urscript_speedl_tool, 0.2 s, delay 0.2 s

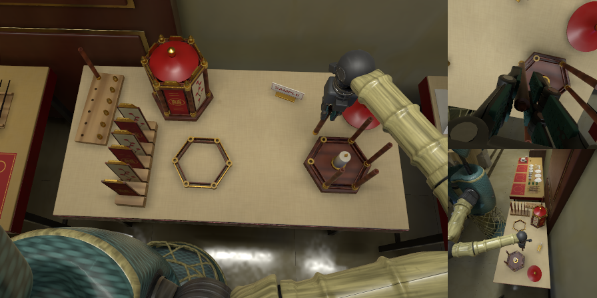R 302 963 472, -1 100 1, 99 1 -13, 15. Base. Camera 1252, -1 94 34, 100 1 0

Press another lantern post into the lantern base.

speedl(in_tool([0.008, 0.045, 0.130, 0.00, 0.00, 0.00]), a=5)
rq_move(255)
set_base([0.000, 0.000, 0.00])
